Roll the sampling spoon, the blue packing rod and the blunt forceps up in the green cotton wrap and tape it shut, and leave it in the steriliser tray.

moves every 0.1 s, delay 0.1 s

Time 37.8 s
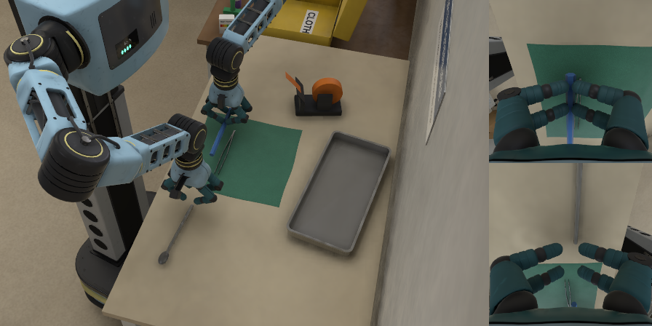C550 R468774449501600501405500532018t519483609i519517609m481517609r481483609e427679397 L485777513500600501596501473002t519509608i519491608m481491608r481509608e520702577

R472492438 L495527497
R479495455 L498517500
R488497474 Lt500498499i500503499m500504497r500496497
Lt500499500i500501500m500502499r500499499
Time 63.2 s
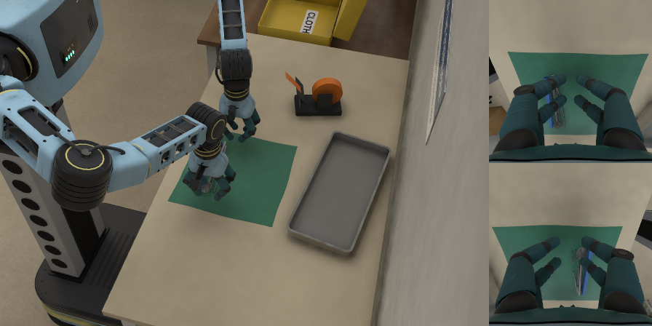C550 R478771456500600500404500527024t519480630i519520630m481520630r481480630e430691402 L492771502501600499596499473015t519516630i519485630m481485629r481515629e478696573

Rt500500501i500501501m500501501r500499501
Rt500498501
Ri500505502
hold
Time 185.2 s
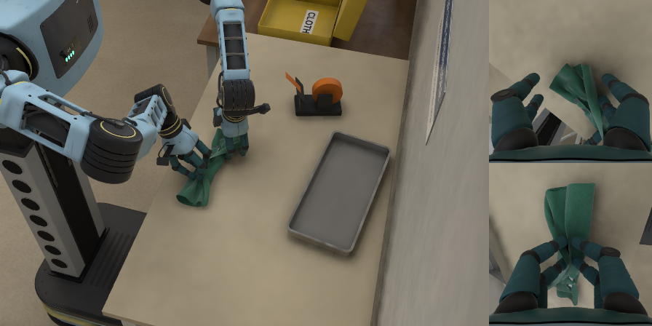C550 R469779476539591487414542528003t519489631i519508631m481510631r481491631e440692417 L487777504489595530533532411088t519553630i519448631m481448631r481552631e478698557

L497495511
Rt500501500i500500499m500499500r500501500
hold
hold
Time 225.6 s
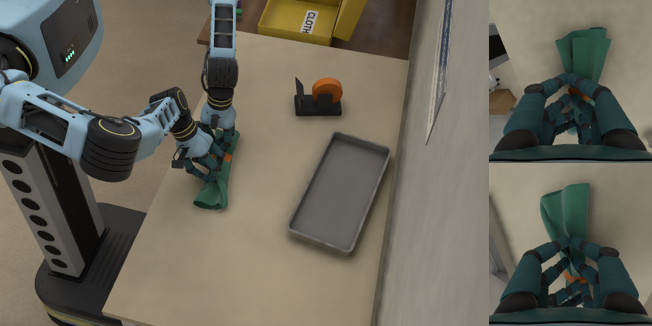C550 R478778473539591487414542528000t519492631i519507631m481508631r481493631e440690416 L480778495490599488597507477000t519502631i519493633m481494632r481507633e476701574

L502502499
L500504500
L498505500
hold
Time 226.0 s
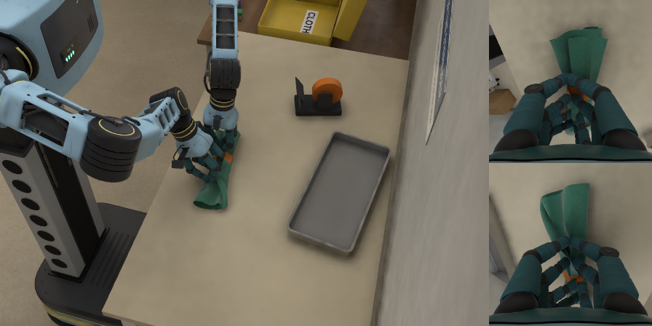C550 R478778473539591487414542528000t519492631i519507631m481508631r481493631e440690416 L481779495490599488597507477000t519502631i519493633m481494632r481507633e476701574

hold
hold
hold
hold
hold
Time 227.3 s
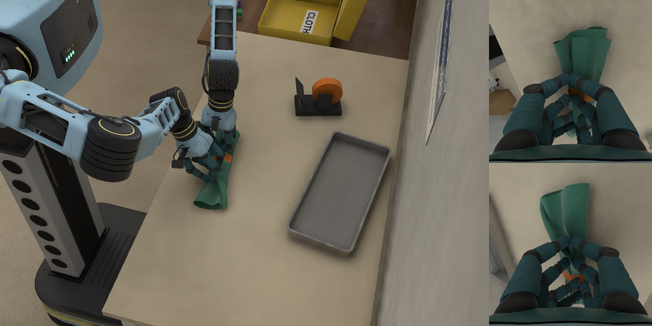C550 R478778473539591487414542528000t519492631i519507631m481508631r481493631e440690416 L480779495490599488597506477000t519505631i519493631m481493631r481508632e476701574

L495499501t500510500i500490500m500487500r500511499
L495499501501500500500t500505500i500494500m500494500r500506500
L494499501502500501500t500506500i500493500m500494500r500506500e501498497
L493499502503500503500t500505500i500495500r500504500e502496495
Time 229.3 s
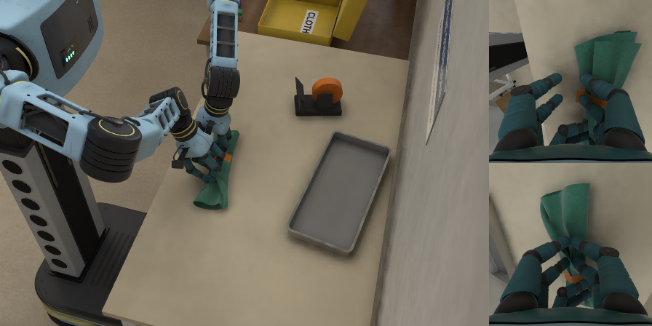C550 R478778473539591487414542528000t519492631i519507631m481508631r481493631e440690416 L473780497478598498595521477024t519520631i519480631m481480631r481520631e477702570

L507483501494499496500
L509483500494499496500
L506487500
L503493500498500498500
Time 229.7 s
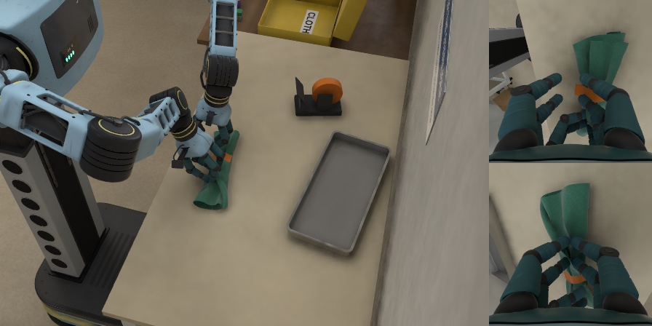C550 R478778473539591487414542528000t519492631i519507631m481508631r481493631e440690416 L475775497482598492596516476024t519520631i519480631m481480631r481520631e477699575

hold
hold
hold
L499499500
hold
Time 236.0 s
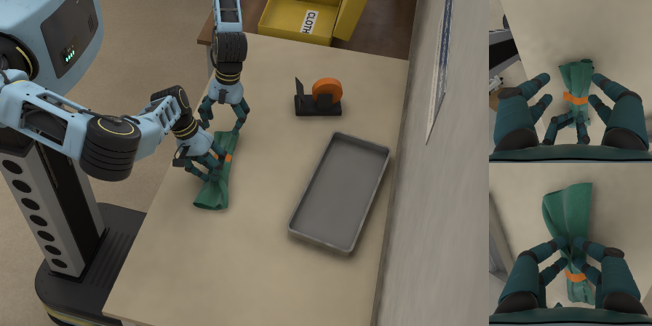C550 R478776474536593488411538526015t519484631i519515631m481515631r481485631e440689416 L485770510490598483597506477059t519538631i519462631m481463631r481537631e472695591

R512484504502493516500t500494500i500506500m500506500r500494500 L523490532496499495500
R515489508501495516500i500505500m500505500r500495500 L516493524497499496500
R518494511501497516500t500494500i500506500m500506500r500494500
R520500514500499516500i500505500m500505500r500495500
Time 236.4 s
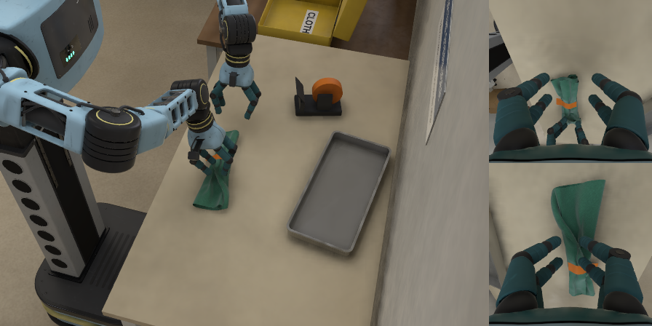C550 R482773475522597490405524521026t519479631i519521631m481521631r481479631e441686417 L491767519495598480598501478060t519538631i519462631m481462631r481537631e468693598

R521502515500501516500t500495500i500506500m500506500r500494500
R521503515500501515500t500496500i500505500
R519503515500501514500m500503500r500497500
R513501511500501510500
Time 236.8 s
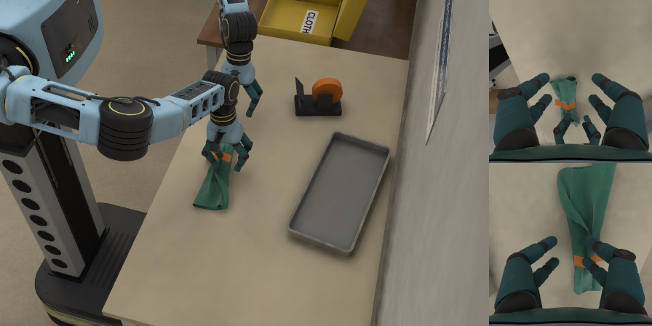C550 R489774480504599490403507522038t519473631i519527631m481527631r481473631e445689426 L492767519495598480598500478060t519538631i519462631m481462631r481537631e468693599

hold
R502499502
hold
hold
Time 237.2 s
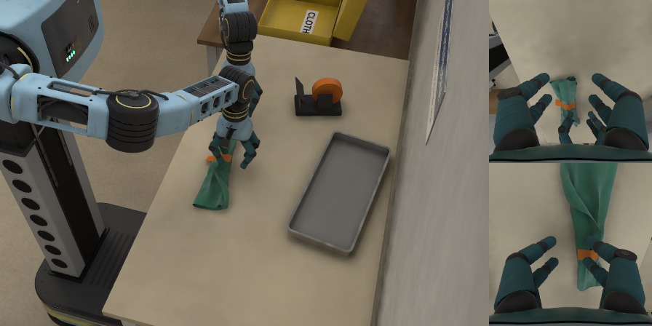C550 R491774482497599490403500522040t519472631i519528631m481528631r481472631e446691433 L492767519495598480598500478060t519538631i519462631m481462631r481537631e468693599

hold
R503506500497500500500t500495500i500505500m500505500r500495500
R506512499495500501500
R506515499
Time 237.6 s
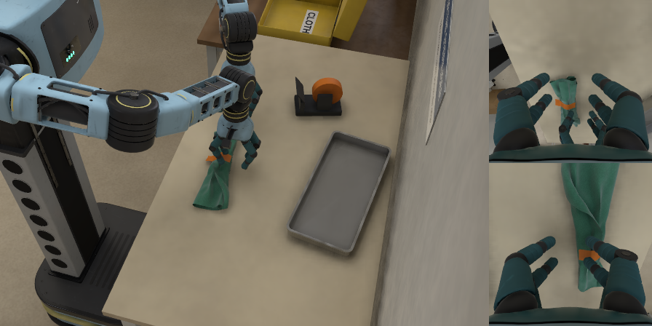C550 R492775482497599488403500522044t519470631i519530631m481530631r481470631e446692434 L492767519495598480598500478060t519538631i519462631m481462631r481537631e468693599

R504513499
hold
R499502499t500496500i500504500m500504500r500496500
R497494499m500504500
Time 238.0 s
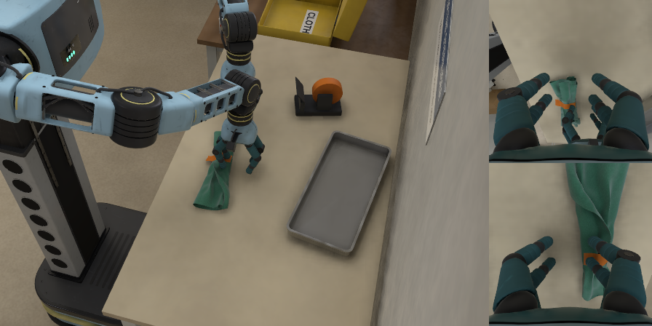C550 R494779482496599485403500522049t519467631i519533631m481532631r481468631e447695439 L492767519495598480598500478060t519538631i519462631m481462631r481537631e468693599

R496488500t500495500i500506500m500507500r500494500
R495490501t500495500i500505500m500508500r500494500
R494497501i500504500m500505500
R494504500m500502500
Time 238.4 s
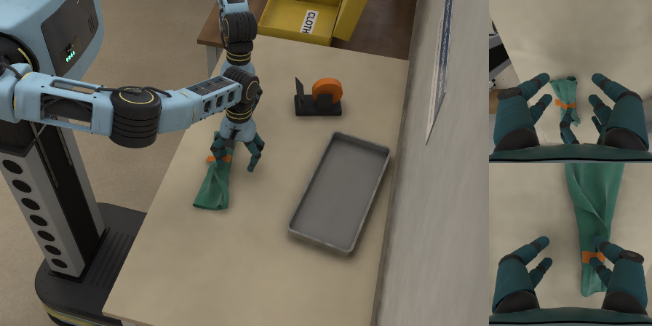C550 R493776483497599485403500522061t519461631i519538631m481540631r481462631e447693438 L492767519495598480598500478060t519538631i519462631m481462631r481537631e468693599

R496508499r500499500
hold
R498503499
R496495500
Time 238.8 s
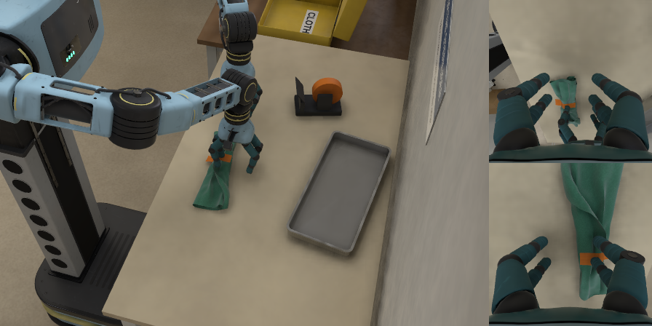C550 R492778483496599485403500522064t519460631i519540631m481540631r481460631e447694438 L492767519495598480598500478060t519538631i519462631m481462631r481537631e468693599

R493491500
R490494500
R488503500
R490508500
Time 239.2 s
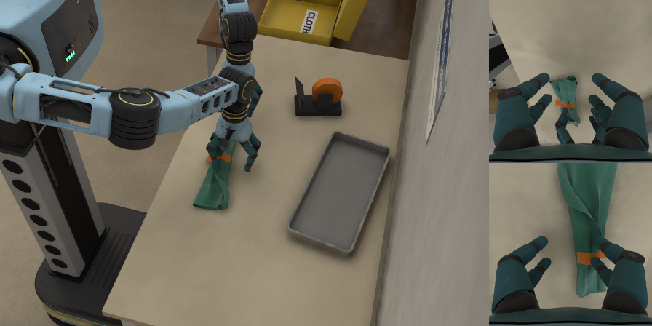C550 R490777483497599485403500523064t519460631i519540631m481540631r481460631e446693436 L492767519495598480598500478060t519538631i519462631m481462631r481537631e468693599

R494510500
hold
R498504499
hold
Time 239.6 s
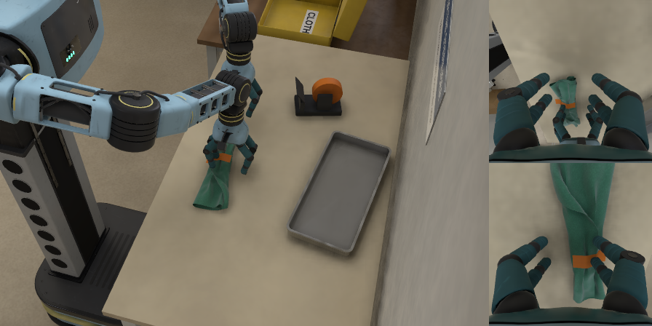C550 R489780483496599485403500522064t519460631i519540631m481540631r481460631e446694436 L492767519495598480598500478060t519538631i519462631m481462631r481537631e468693599

hold
hold
R497493499502500499500
R495488497505500498500m500499500
R489486491509500498500
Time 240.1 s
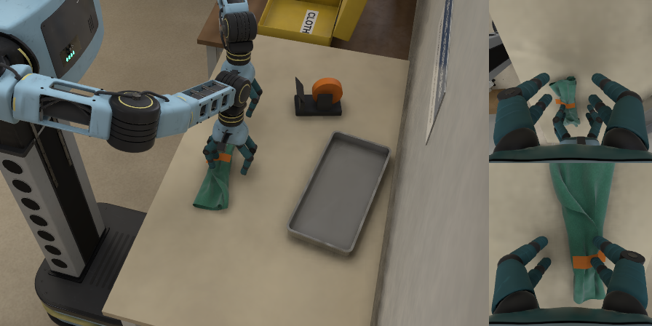C550 R488779483496599486403500522064t519460631i519540631m481540631r481460631e446694436 L492767519495598480598500478060t519538631i519462631m481462631r481537631e468693599

R484489485511499498500
R482496483510499498500
R483504484508498498500
R488511489
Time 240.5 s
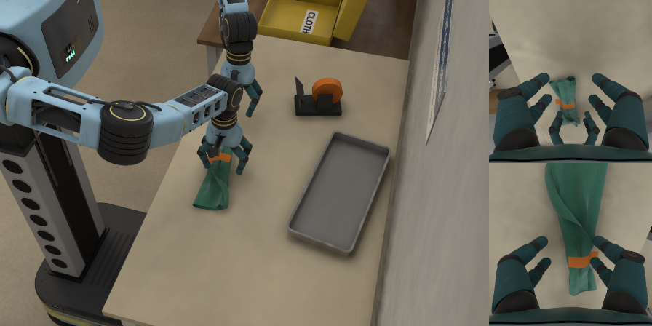C550 R484776479500600497402500522064t519460631i519540631m481540631r481460631e443691422 L492767519495598480598500478060t519538631i519462631m481462631r481537631e468693599

R493516494503499500500
R496517497
R498516499
R499511499
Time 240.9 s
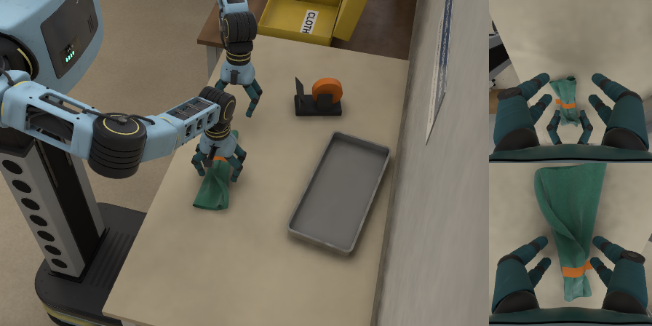C550 R482780477500600500402500521064t519460631i519540631m481540631r481460631e442693420 L492767519495598480598500478060t519538631i519462631m481462631r481537631e468693599

hold
hold
hold
hold
hold
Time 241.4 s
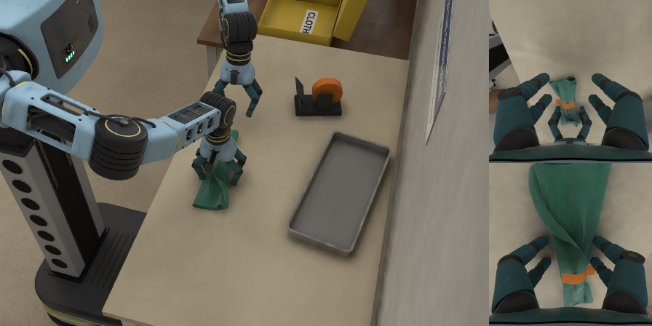C550 R482783477500600500402500521064t518460631i519540631m481540631r481460631e442695421 L492767519495598480598500478060t519538631i519462631m481462631r481537631e468693599

R499500499
hold
Rt499500500
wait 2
R497500500t500503500i500496500m500496500r500504500
R494500500t500506500i500490500m500490500r500510500
R492500501t500509500i500486499m500487499r500514499
R492500501t500509499i500487498m500487498r500513498
Rt500510499i500488498m500488498r500512498
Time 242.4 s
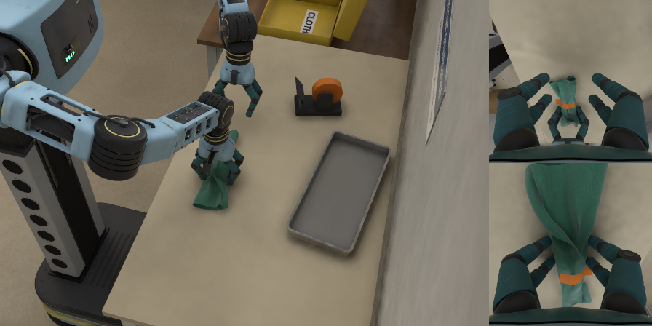C550 R481783477500600500402500521045t518468631i519528630m481528630r481472630e441695420 L492767519495598480598500478060t519538631i519462631m481462631r481537631e468693599

Rt500509498i500490498m500490498r500510498
Rt500508499i500491499m500491499r500509499
Rt500507500i500492499m500492499r500509499
Rt500506500i500493499m500492499r500509499
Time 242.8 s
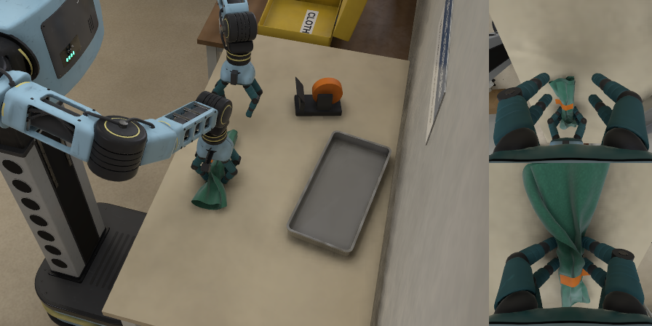C550 R480783477500600500402500521029t518476629i519521629m481522629r481477630e441695420 L492767519495598480598500478060t519538631i519462631m481462631r481537631e468693599

Rt500506499m500491498r500510498
Rt500507499i500491498r500511498
Rm500490498
hold
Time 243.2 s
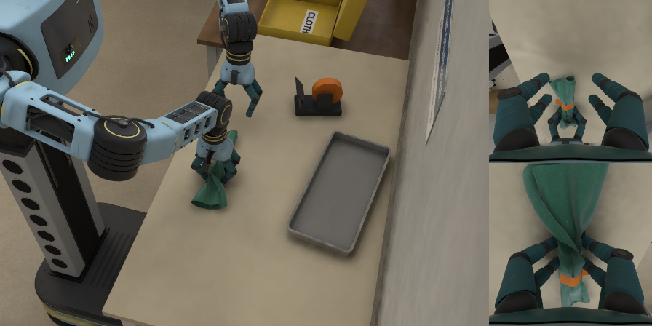C550 R480783477500600500402500521028t518477631i519521630m481522630r481478631e441695420 L492767519495598480598500478060t519538631i519462631m481462631r481537631e468693599

Rt500507498r500511497
Ri500490498m500489497
hold
hold
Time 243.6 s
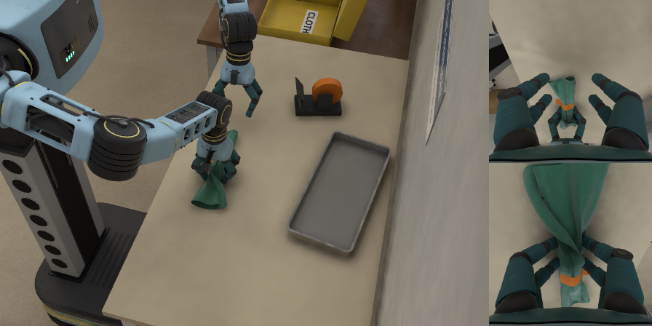C550 R480783477500600500402500521028t518478630i519522630m481522630r481478631e441695420 L492767519495598480598500478060t519538631i519462631m481462631r481537631e468693599

Ri500489497
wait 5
R498498500
R497496500
R497493500
R496491500
R496489501
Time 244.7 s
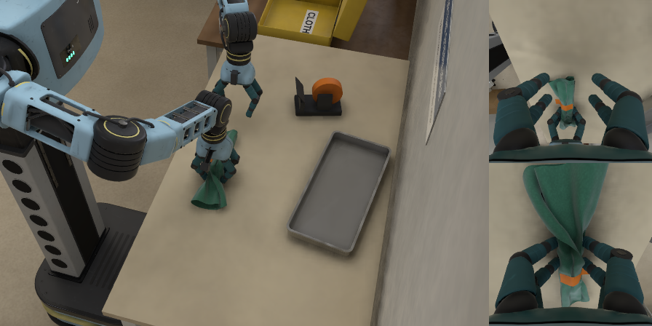C550 R480782477500600500402500521028t518478630i519522631m481522630r481478631e441694420 L492767519495598480598500478060t519538631i519462631m481462631r481537631e468693599

R495488501r500511497
R494487501
R494486501
R494486501t500506499i500492498m500492498r500509498
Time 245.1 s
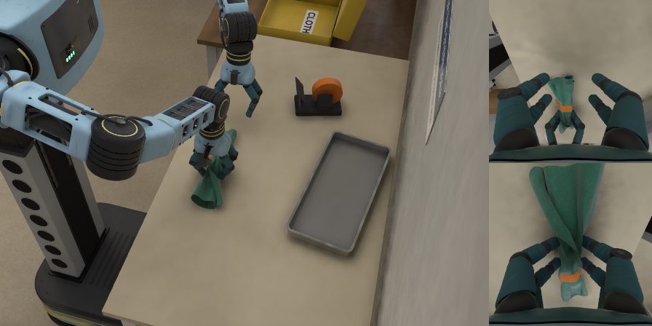C550 R479778478500600500402500521017t518482629i519515629m481515629r481485629e441692418 L492767519495598480598500478060t519538631i519462631m481462631r481537631e468693599

R495485500t500504500i500495499m500495499r500505499
R497484500t500504500i500496499r500504499
R498482500t500503500i500497500m500496500r500504500e500488498
R499481500t500503500i500497500r500504500
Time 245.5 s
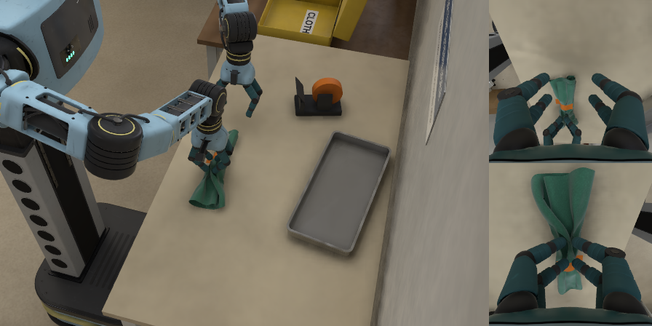C550 R478774478500600500402500521005t518488629i519509627m481509627r481491628e441689417 L492767519495598480598500478060t519538631i519462631m481462631r481537631e468693599

R499484500t500500503i500503504m500503504r500497504
R499489499t500500502i500502503m500502503r500498503
Rt500501502i500501503m500501503r500500503
R499498499t500504500i500497501m500497501r500503501
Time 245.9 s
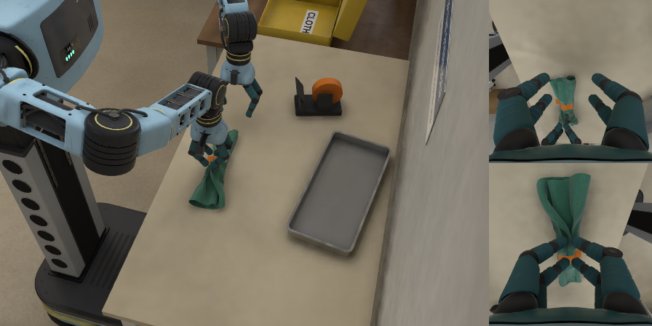C550 R478769478500600500402500521005t518488631i519510630m481510630r481490630e441687417 L492767519495598480598500478060t519538631i519462631m481462631r481537631e468693599

Rt500505500i500496500m500496500r500505500
R499500500t500491500i500510500m500509500r500490500 L497502498501500500500t500503500i500497500m500497500r500504500
R500500503t500478500i500523500m500523500r500477500 L493508492505501498500
R501500505500501500500t500471500i500530500m500530500r500469500 L489515486509503497500m500497500r500503500
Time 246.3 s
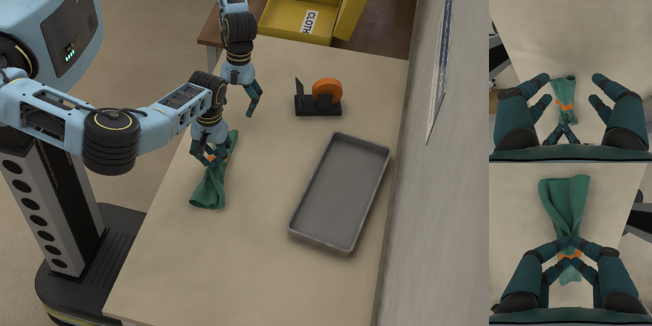C550 R478769478500600500402500521003t518490631i519509631m481509631r481492631e441686417 L492767519495598480598500478061t519539631i519462631m481462631r481538631e468693599

R502501507 L486520481512503496500
R503501508500502500500 L486523480513504496500i500499500
R503501508 L487523481512503496500
R503500508500502499500 L489521485510503497500
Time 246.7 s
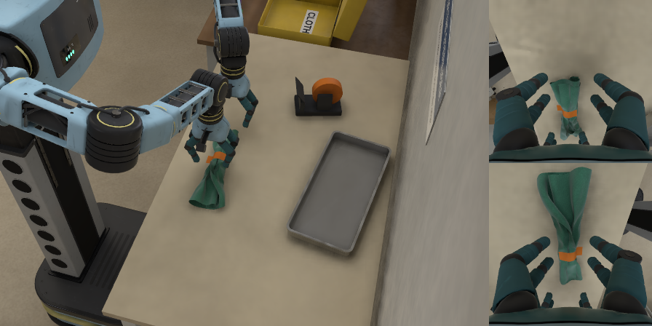C550 R479769480499600500402500522060t518462631i519537631m481538631r481462632e442687419 L488774514498600492597500475065t519541631i519460631m481459631r481541631e473696588

R502500508 L492518490507502498500
R502500508 L494516495
R501500505500501500500 L496515498
L498513499
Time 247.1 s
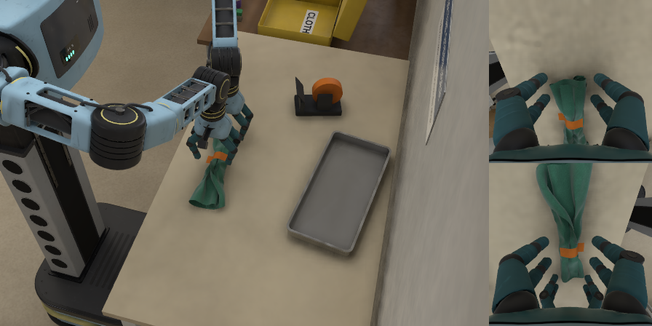C550 R480770483500600500403500523061t518462631i519539631m481539631r481461631e443688422 L486780511500600500596500473065t519541631i519459631m481459631r481541631e475699582

L499509499
hold
hold
Lt500495500i500505500m500505500r500495500
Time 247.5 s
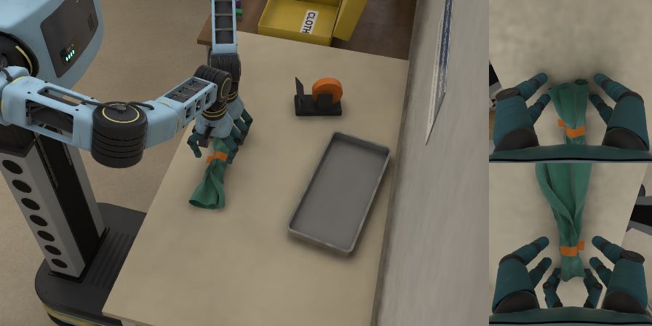C550 R480770483500600500403500524061t518462631i519539631m481539631r481461631e443688422 L486783511500600500596500472065t519541631i519459631m481459631r481541631e475700581

hold
Lt500495500i500505500r500495500
Lt500495500i500505500m500505500r500495500
Lt500495500i500505500m500505500r500495500
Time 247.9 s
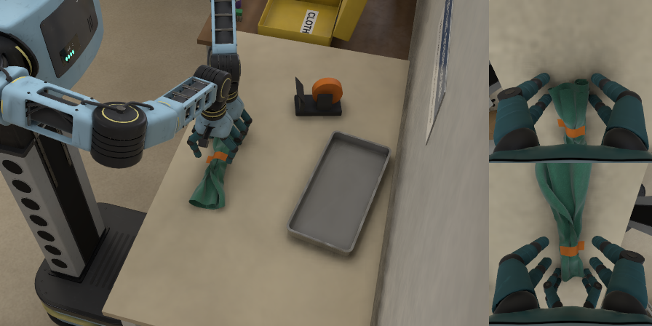C550 R480770483500600500403500524061t518462631i519539631m481539631r481461631e443688422 L486783511500600500596500472057t519536631i519463631m481463631r481536631e475700581

Lt500495500i500505500m500505500r500495500
Lt500495500i500505500m500505500r500495500
Lt500495500i500505500m500505500r500495500
Lt500495500i500505500m500505500r500495500
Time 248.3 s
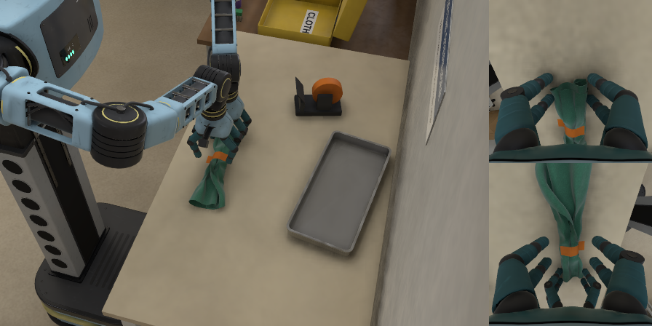C550 R480770483500600500403500524061t518462631i519539631m481539631r481461631e443688422 L486783511500600500596500473047t519531631i519468631m481467631r481532631e475700581

Lt500495500i500505500m500505500r500495500
Lt500495500i500505500m500505500r500495500
Lt500495500i500505500m500505500r500495500
Lt500495500i500505500m500505500r500495500
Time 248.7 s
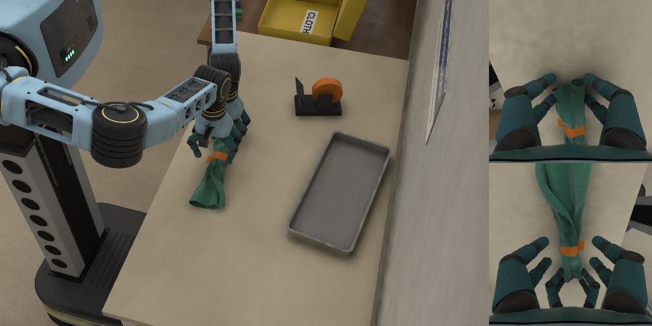C550 R480770483500600500403500524061t518462631i519539631m481539631r481461631e443688422 L486783511500600500596500473036t519525631i519473631m481471631r481528631e475700581

Lt500495500i500505500m500506500r500495500
Lt500495500i500505500m500506500r500495500
Lt500495500i500505500m500506500r500495500
Lt500495500i500505500m500506500r500495500
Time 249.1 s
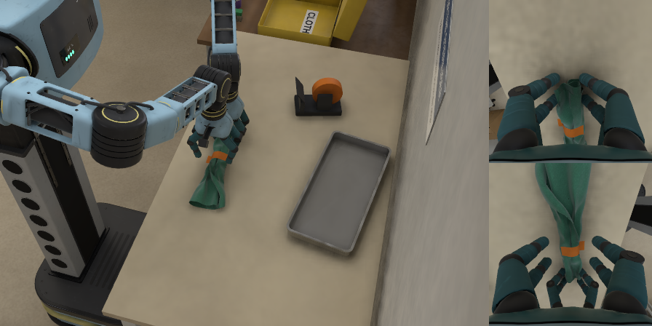C550 R480770483500600500403500524061t518462631i519539631m481539631r481461631e443688422 L486783511500600500596500473024t519518631i519479631m481477631r481523631e475700581

Lt500495500i500505500m500506500r500494500
Lt500495500i500505500m500506500r500494500
Lt500495500i500505500m500506500r500494500
Lt500495500i500505500m500506500r500494500
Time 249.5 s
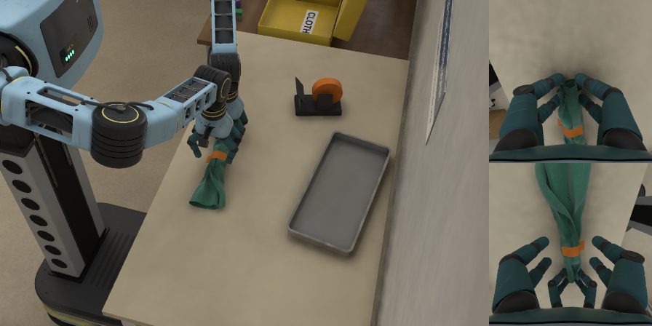C550 R480770483500600500403500524061t518462631i519539631m481539631r481461631e443688422 L486783511500600500596500473012t519512631i519484631m481482632r481519632e475700581

Lt500495500i500505500m500507499r500493499
Lt500495500i500505500m500508499r500492499
Lt500495500i500505500r500494499
Lt500495500i500505500m500504499r500496499
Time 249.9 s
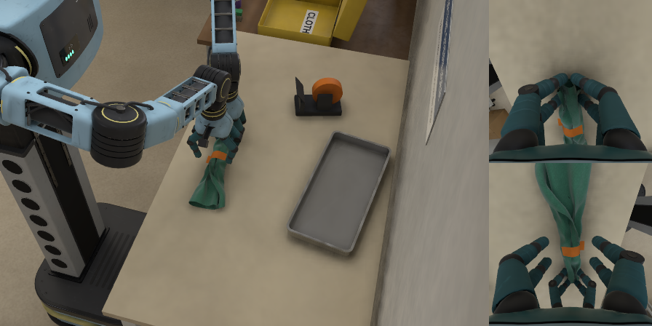C550 R480770483500600500403500524061t518462631i519539631m481539631r481461631e443688422 L486782511500600500596500473000t519506631i519490631m481482633r481518633e475700581

Lt500495500i500506500
Li500506499
Li500508499
Li500508499
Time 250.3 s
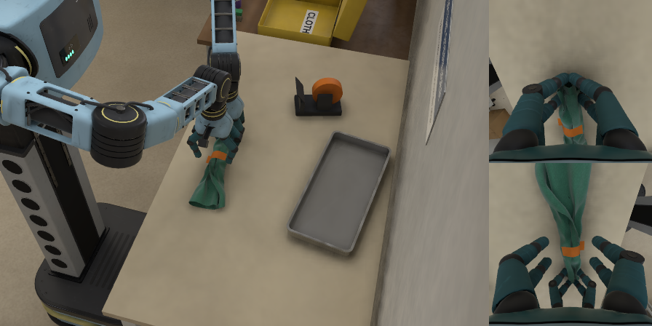C550 R480770483500600500403500524061t518462631i519539631m481539631r481461631e443688422 L486782511500600500596500473000t519504632i519491632m481482633r481519633e475700581

Lt500495498i500507498m500507498r500494498
Lt500483491i500523487m500525489r500475489
R500500500 Lt500473482i500537472m500539476r500461476
Lt500468476i500544461m500545466r500455467
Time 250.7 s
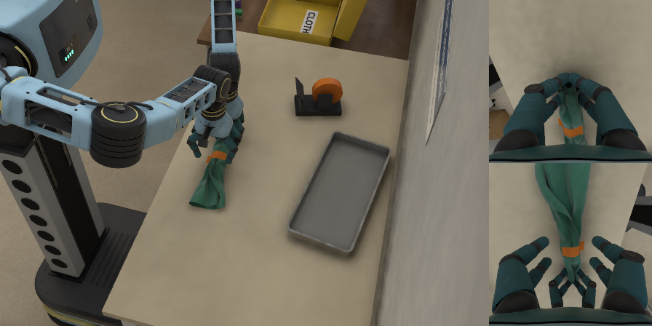C550 R480770483500600500403500524061t518462631i519539631m481539631r481461631e443688422 L486782511500600500596500473000t519503632i519493633m481488631r481512630e475700581

Lt500470478i500542464m500535473r500465474
Li500542465m500534474r500466475
Li500542463m500535473r500465474
Lt499470477i500543462m500536472r500464473
